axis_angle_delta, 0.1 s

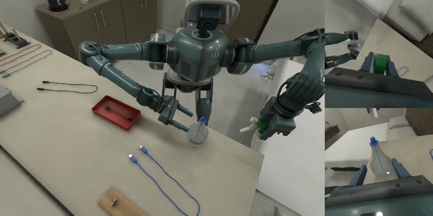R 407 -55 123, 26 89 -38, 96 -28 -1, 72. L 495 188 216, -1 1 -100, 98 -18 -1, 33. Base. Camera 815 -160 704, -63 -1 -77, -5 100 3

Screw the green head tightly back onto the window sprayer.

right position: -0.1 0.0 -4.9; rotation: -0.96 0.26 0.12 4.3; gripper: 11.0
left position: -0.2 -0.9 0.0; gripper: 0.0
base: 0.0 0.0 0.0
